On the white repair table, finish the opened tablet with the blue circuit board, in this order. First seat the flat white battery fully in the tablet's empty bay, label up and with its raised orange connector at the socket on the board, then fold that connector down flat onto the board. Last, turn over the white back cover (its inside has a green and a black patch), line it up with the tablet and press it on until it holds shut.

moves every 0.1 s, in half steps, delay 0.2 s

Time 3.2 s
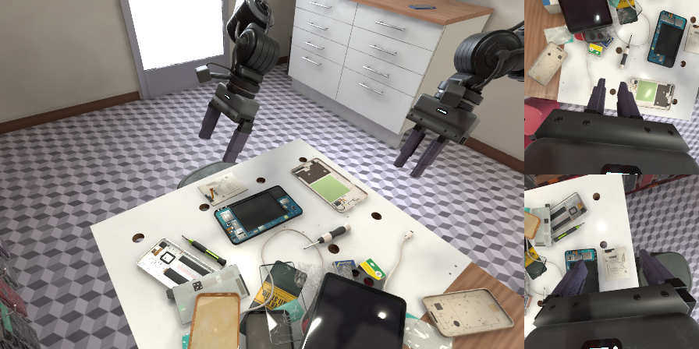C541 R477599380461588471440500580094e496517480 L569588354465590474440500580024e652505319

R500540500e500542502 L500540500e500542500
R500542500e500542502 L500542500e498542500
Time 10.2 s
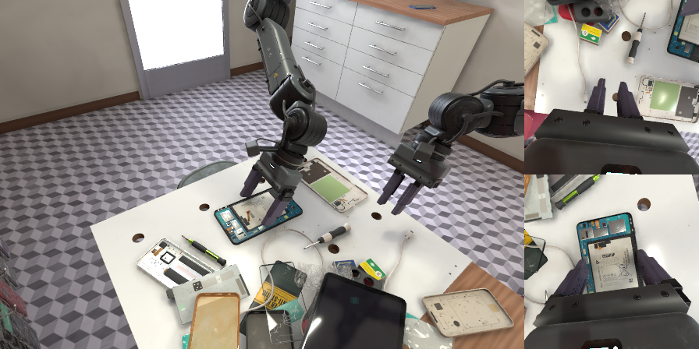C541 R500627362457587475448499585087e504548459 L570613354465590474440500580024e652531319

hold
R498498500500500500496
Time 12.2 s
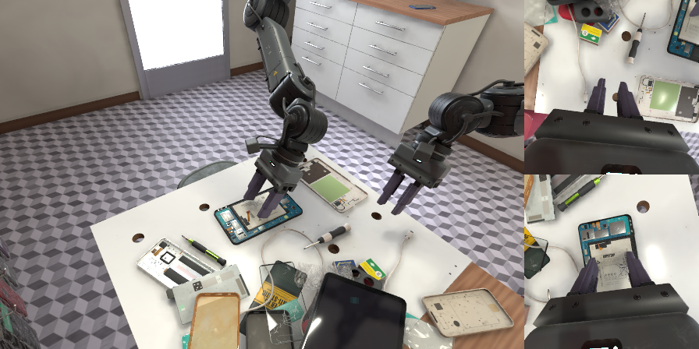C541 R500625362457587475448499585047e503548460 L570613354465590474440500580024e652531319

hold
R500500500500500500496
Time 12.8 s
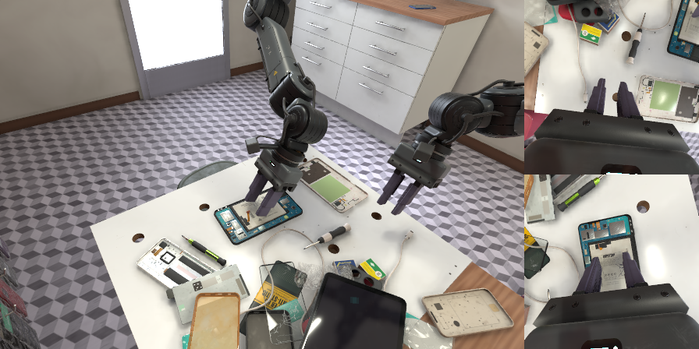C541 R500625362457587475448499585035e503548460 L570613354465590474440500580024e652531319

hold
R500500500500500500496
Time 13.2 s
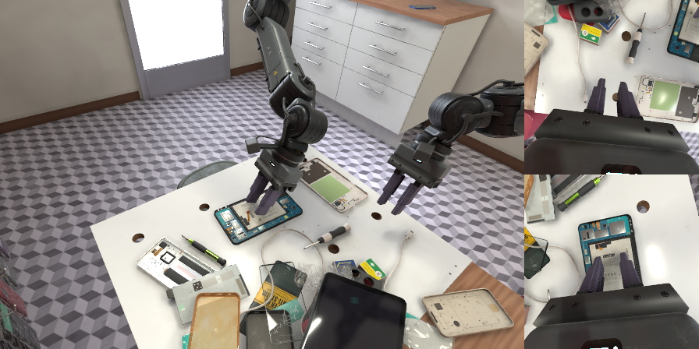C541 R500625362457587475448499585027e503548460 L570613354465590474440500580024e652531319

hold
R500500500500500500496
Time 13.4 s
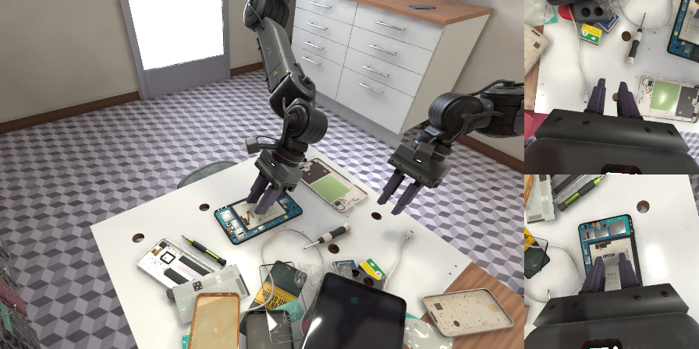C541 R500625362457587475448499585023e503548460 L570613354465590474440500580024e652531319

hold
R500500500500500500496
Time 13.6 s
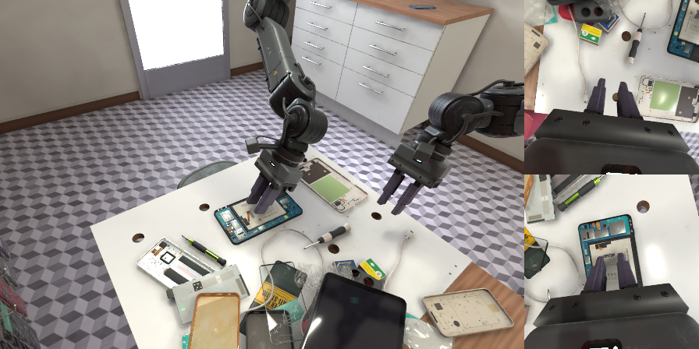C541 R500625362457587475448499585019e503548460 L570613354465590474440500580024e652531319

hold
R500500500500500500496
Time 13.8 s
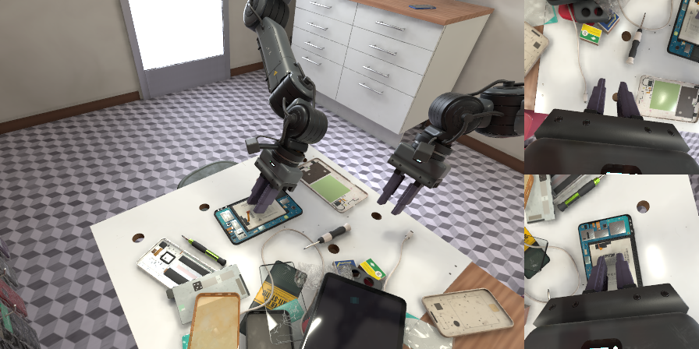C541 R500625362457587475448499585015e503548460 L570613354465590474440500580024e652531319

hold
R500500500500500500497
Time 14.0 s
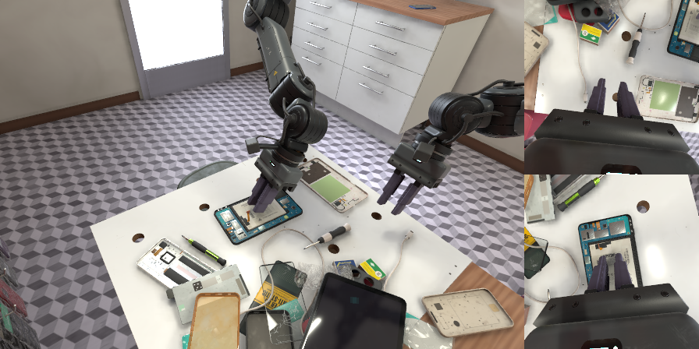C541 R500625362457587475448499585011e503548460 L570613354465590474440500580024e652531319

hold
R500500500500500500497
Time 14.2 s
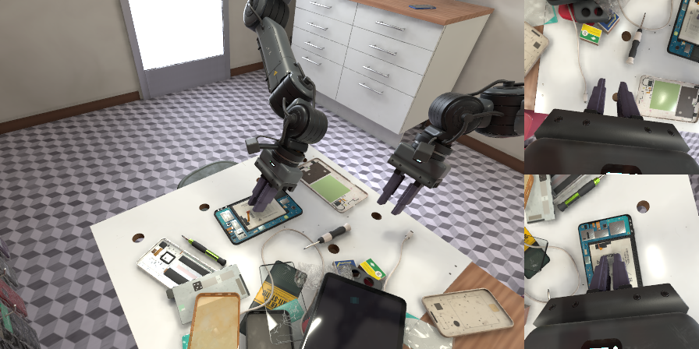C541 R500625362457587475448499585007e503548460 L570613354465590474440500580024e652531319

hold
hold
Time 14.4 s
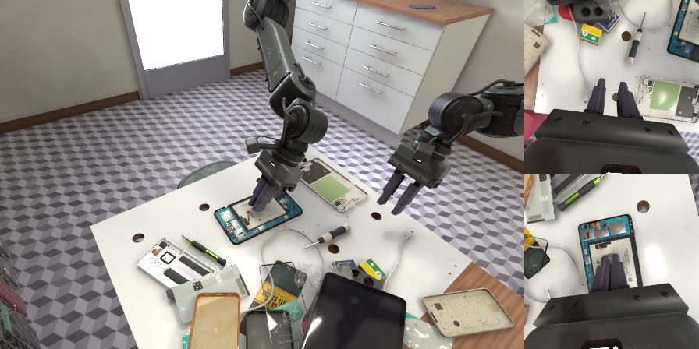C541 R500625362457587475448499585000e503548460 L570613354465590474440500580024e652531319

hold
R500504500
R500508500
R500512500
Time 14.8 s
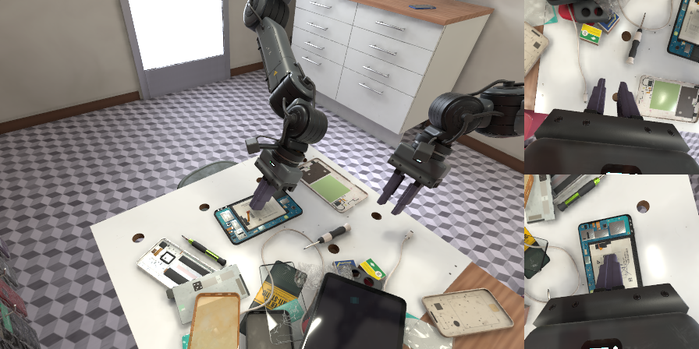C541 R500625362457587475448499585000e503548460 L570613354465590474440500580024e652531319

R500514500
R500514500
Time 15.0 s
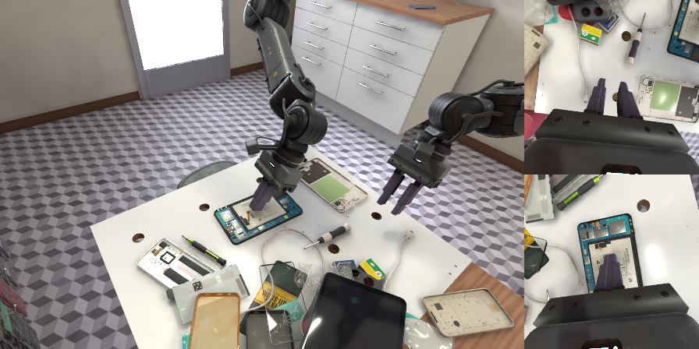C541 R500626362457587475448499585000e503548459 L570613354465590474440500580024e652531319

R500516500
R500518500
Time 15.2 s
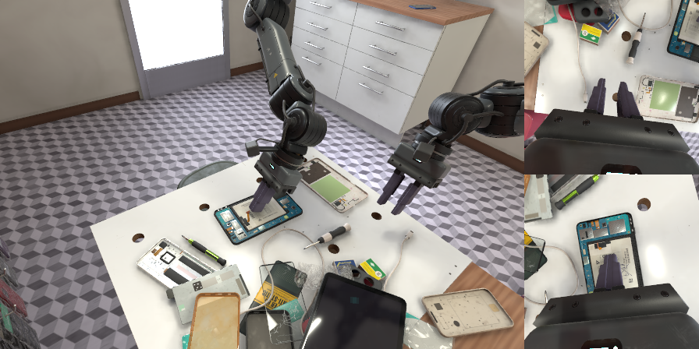C541 R500627362457587475448499586000e504548459 L570613354465590474440500580024e652531319

hold
hold
R496506502
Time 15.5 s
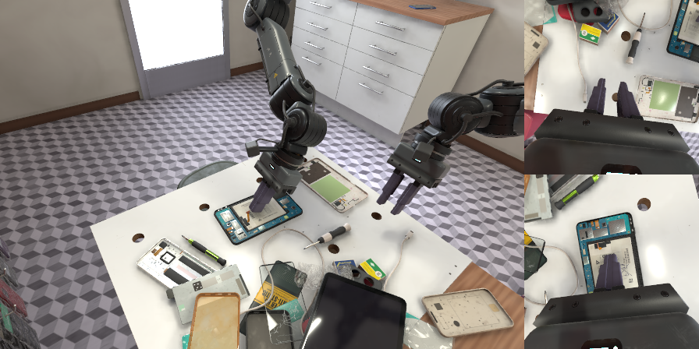C541 R500627362457587475448499586000e504548459 L569613354465590474440500580024e652531319

R488494499
R477478493500500502500
R467468486
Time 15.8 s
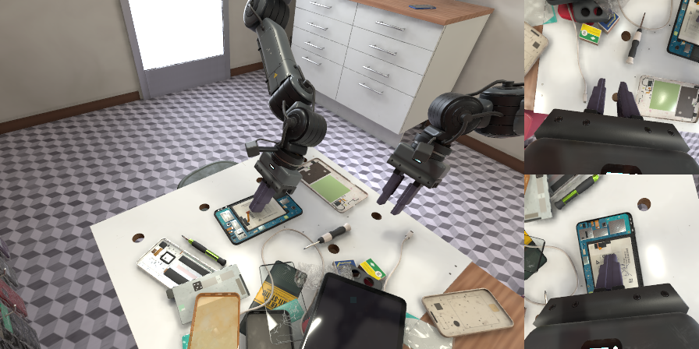C541 R500627362457587475448499585000e504548459 L570613354465590474440500580024e652531319

R472476477
R481488468
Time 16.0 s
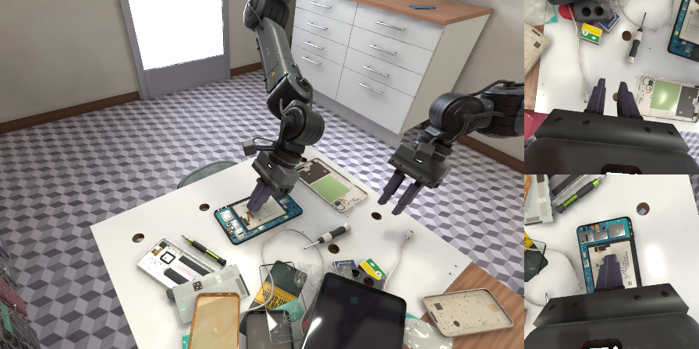C541 R497625362457587475448499585000e503548459 L570613354465590474440500580024e652531319

R498498464
R512504463
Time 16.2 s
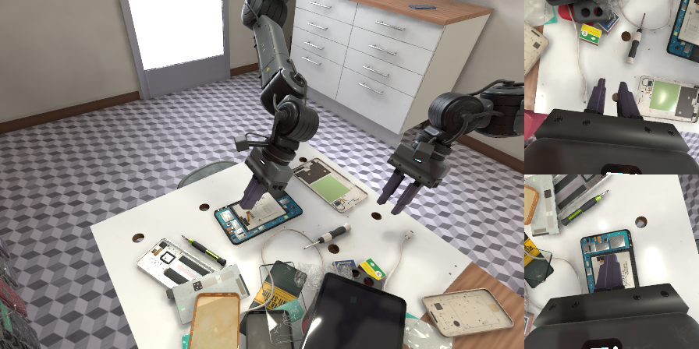C541 R494622360457587475448498585000e502547458 L569613354465590474440500580024e652531319

R518510468
R517512474
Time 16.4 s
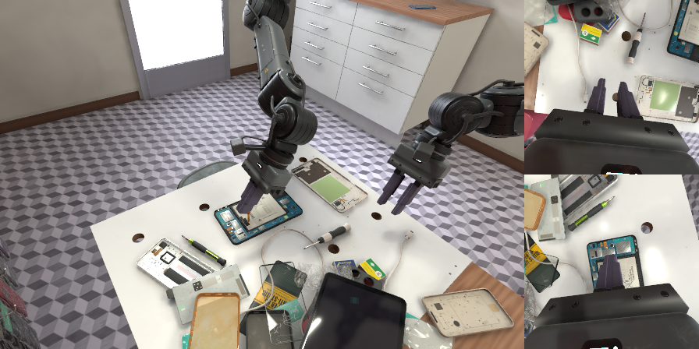C541 R493622355457587475448499585000e503547454 L570613354465590474440500580024e652531319

R512512479
R508510485
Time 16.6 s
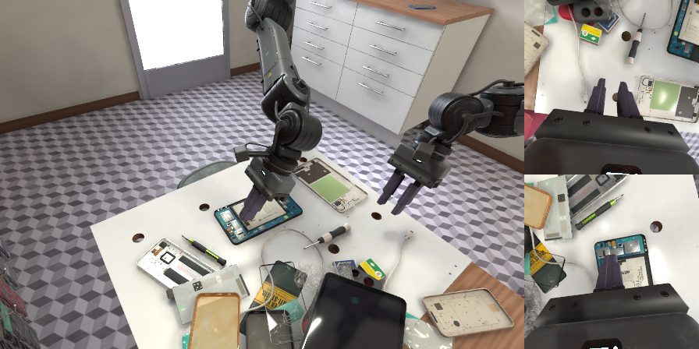C541 R495623352457587475448498585000e505547450 L570613354465590474440500580024e652531319

R505504492
hold
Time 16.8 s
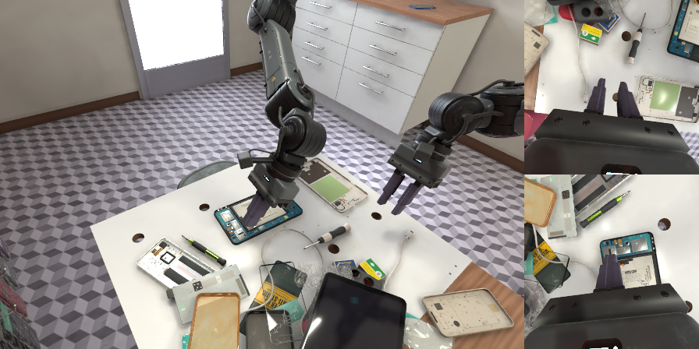C541 R496624349457587475448498585000e506547447 L570613354465590474440500580024e652531319

hold
hold
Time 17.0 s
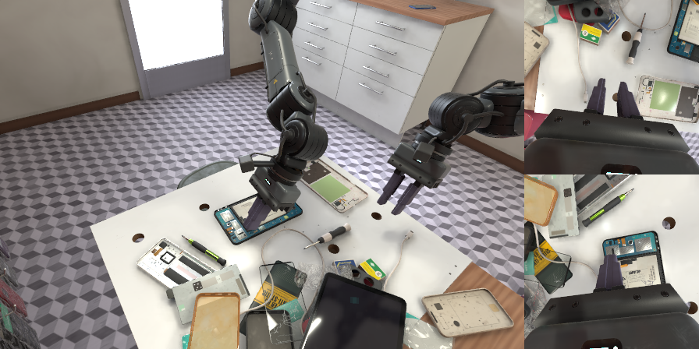C541 R497625348457587475448499585000e507547446 L570613354465590474440500580024e652531319

R500506498
R502510498
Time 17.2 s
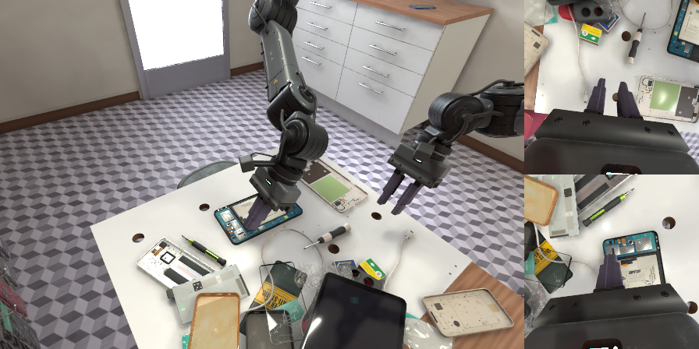C541 R497625348457587475448499585000e507547446 L570613354465590474440500580024e652531319

R502510498
R500510498
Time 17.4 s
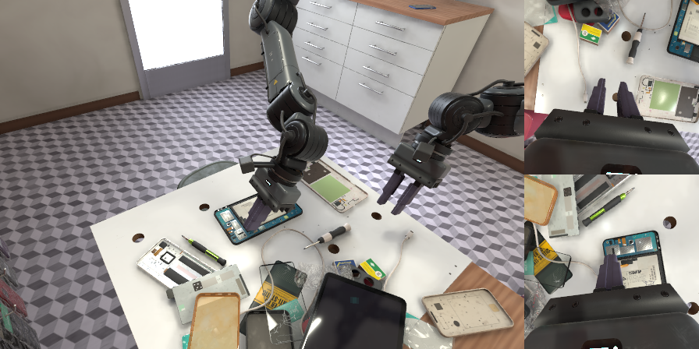C541 R497625348457587475448499585000e507547446 L570613354465590474440500580024e652531319

R500508498
hold
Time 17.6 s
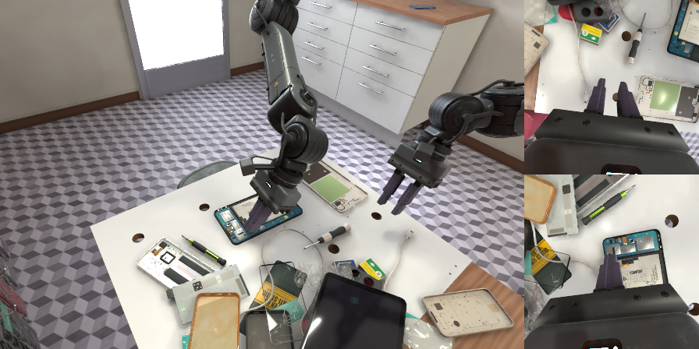C541 R497627348457587475448498585000e508547445 L570613354465590474440500580024e652531319

R502502500
R502496502500500500507
R505474509498500498500 L500500502
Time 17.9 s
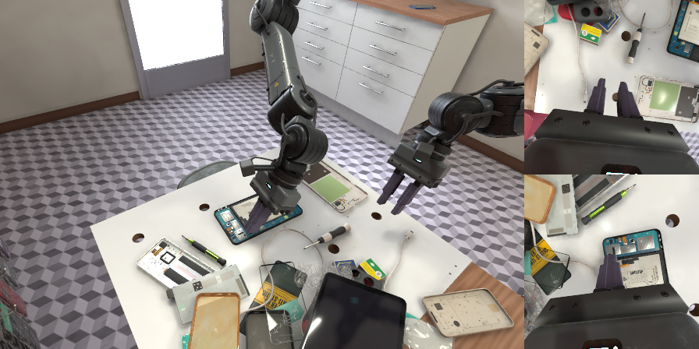C541 R497627348457587475448498585000e508546445 L570613354465590474440500580024e652531319

R508452517496498496521 L497500506500500500497
R512438534489490491500 L490504515
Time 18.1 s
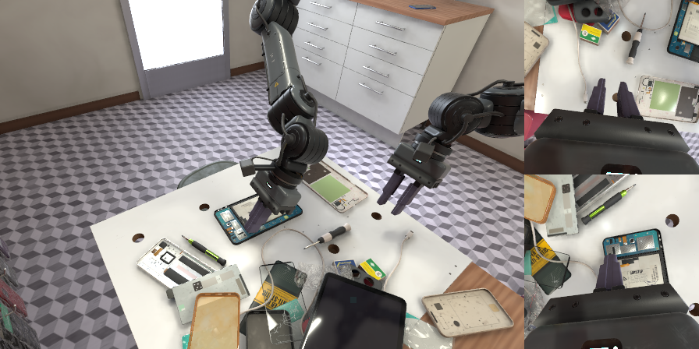C541 R498626348457587475448498585000e508547445 L570613354465590474440500580024e652531319

R519430548478484483513e485516615 L487506525
R521428563472482477500e499516635 L482506536
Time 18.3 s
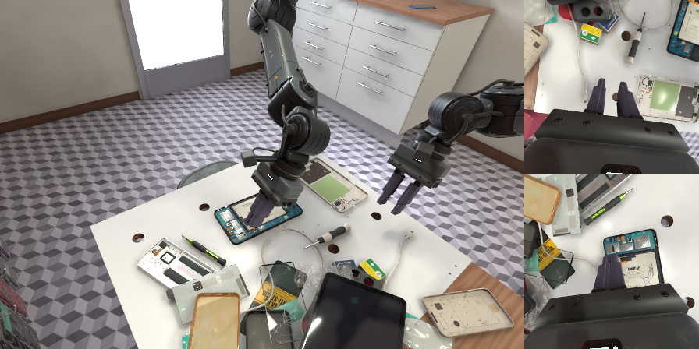C541 R499621350458587474447501585009e506547449 L569613354465590474440500580024e652532319

R525430567470480477500e509508634 L480508540
R525432565470478477500e512496628 L478510538
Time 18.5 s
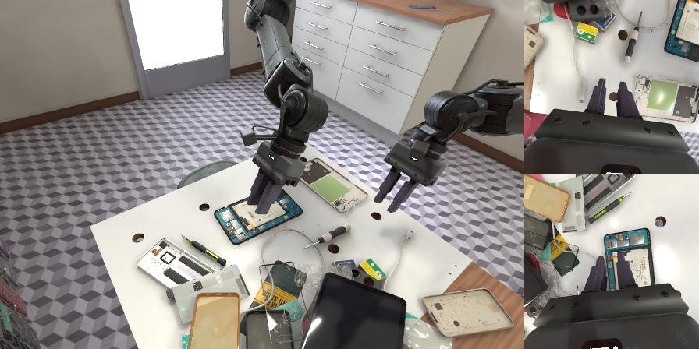C541 R501613355465587464443511581022e504549462 L568614357465590474440499580021e650534321

R527436567469476474500e505482621 L480514534
R528438574467476472500 L483518530
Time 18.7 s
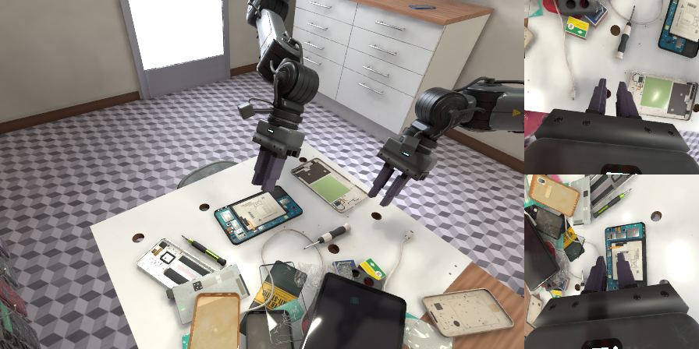C541 R503605362476585452439525575022e505550477 L566614361465590474440499580021e646539324

R530440578465476472500 L485524529
R533440580465474470500 L487526523
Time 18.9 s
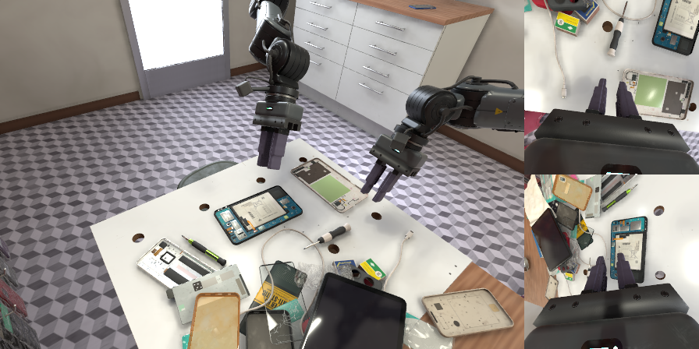C541 R506598370489580441435539565022e505548491 L563616365465590474440500580021e642542327

R535440582465472470500 L490526517
R533440582463474470500 L495522508
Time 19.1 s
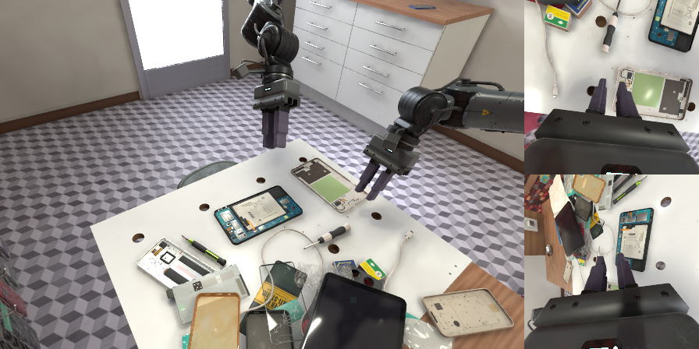C541 R510591378502572430435554553022e504542504 L562619368465590474440500580021e639545330

R531440580465474470500 L500518504
R526448571469478474500 L502514500
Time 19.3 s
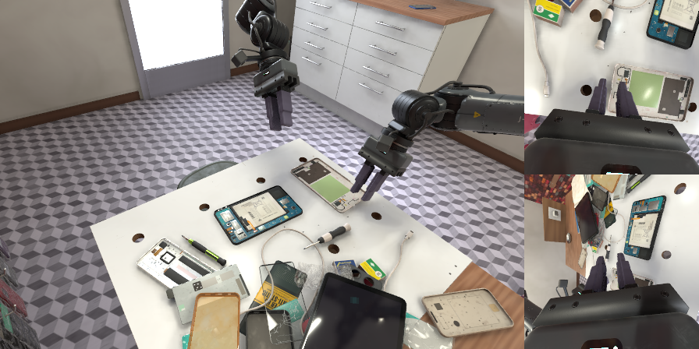C541 R513584387517561423437567539022e502534517 L560621370465590474440500580021e638547332

R518460556474482479500 L500508498
R511478531485490486500
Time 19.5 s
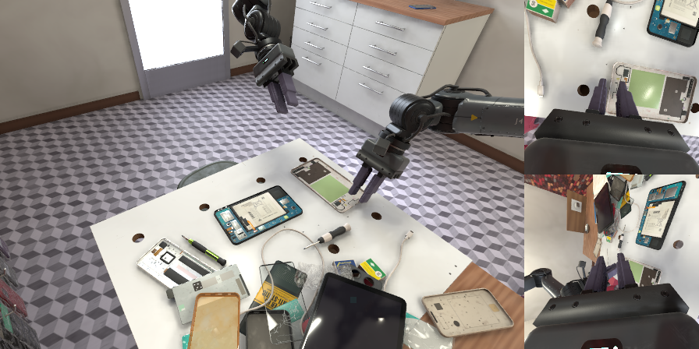C541 R517577397531548418442578523022e502524526 L560624371465590474440500580021e638547333

R503494508 L500500498
hold
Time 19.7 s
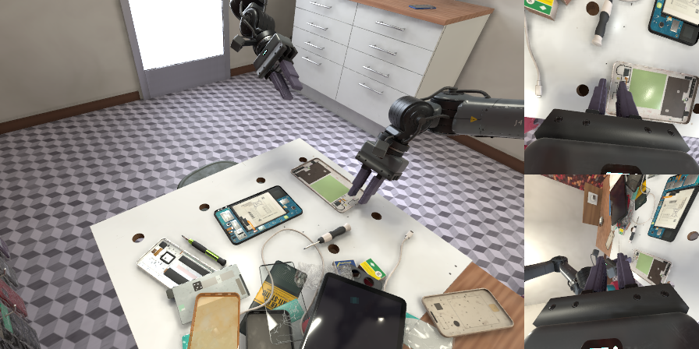C541 R519573403540537416447584511022e501518531 L560625371465590474440500580021e639547333

hold
hold
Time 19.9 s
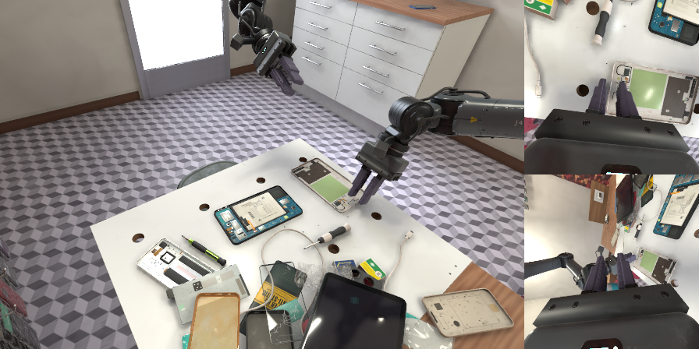C541 R520572404542534416448585509022e501517532 L560625371465590474440500580021e639547333

hold
L500502500
L500506500
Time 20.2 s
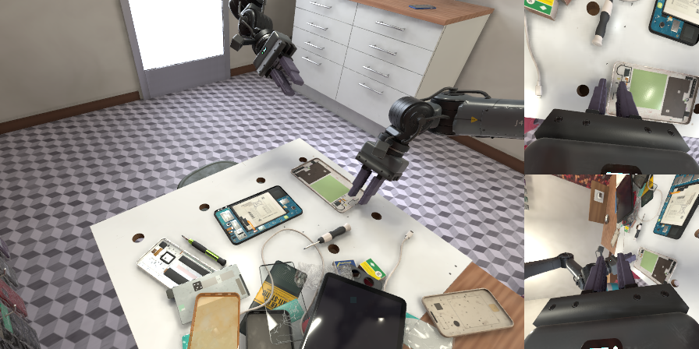C541 R520572404542534416449585509022e501517532 L560625371465590474440500580021e639547333

L500508500498502500500
L500510500
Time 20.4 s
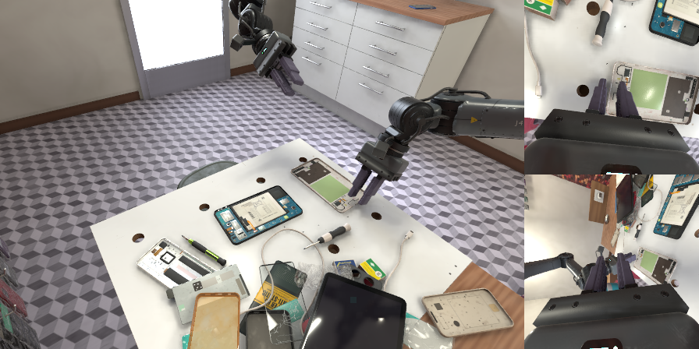C541 R520572404542534416449585509022e501517532 L560625371465590474440500580021e639547333

L500510500
L500508500
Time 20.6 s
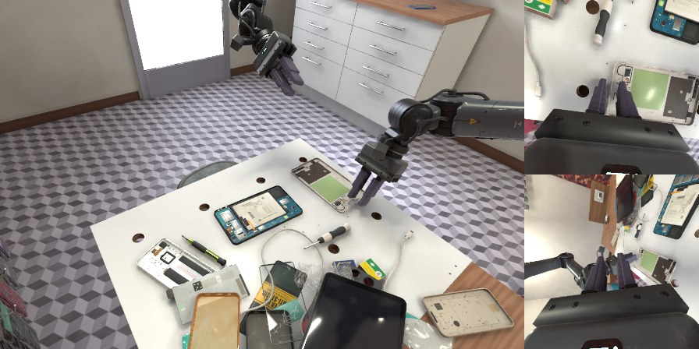C541 R520572404542534416449585509022e501517532 L560626371465590473440500580021e639547333

L500508500
L500510500
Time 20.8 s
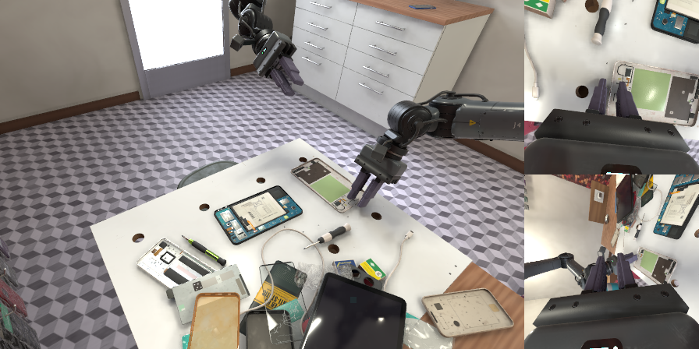C541 R520572404542534416449585509022e501517532 L560627371465590473440500580021e639547334

L500510502
L500500500
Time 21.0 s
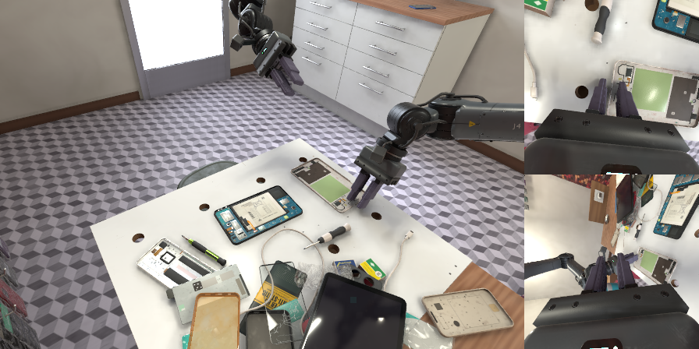C541 R520572404542534416449585509022e501517532 L560628371465590473441501580021e639548334

hold
hold
